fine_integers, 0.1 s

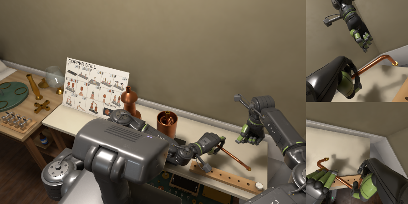R 509 -292 179, -49 27 -83, 68 -48 -56, 15, tips 17 26 106, 17 69 108, 6 43 74, -10 40 66, -22 39 59. L 513 -224 113, 48 -48 -74, -70 30 -65, 0, tips 17 -36 106, 19 -57 107, 6 -45 62, -10 -43 56, -22 -42 51. Base. Camera -141 -159 909, 69 29 -67, 39 -92 1
50938,-29214,17915,-23084,-12209,4322,1506,1702,2581,10599,1704,6857,10761,628,4317,7430,-976,3995,6591,-2171,3896,5906,51339,-22365,11251,-14169,23852,-10482,26,1748,-3614,10557,1890,-5734,10728,627,-4548,6247,-1017,-4261,5592,-2219,-4228,5076,0,0,0

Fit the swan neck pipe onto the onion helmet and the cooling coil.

49118,-32469,18360,-24389,-12903,3283,1511,1696,2581,10597,1673,6843,10759,630,4327,7366,-979,3986,6590,-2149,3896,5869,51281,-22387,11305,-14171,23851,-10480,30,1861,-4471,10095,2006,-4846,10246,629,-4551,6238,-1064,-4213,5660,-2183,-4227,5060,-3,4,-1
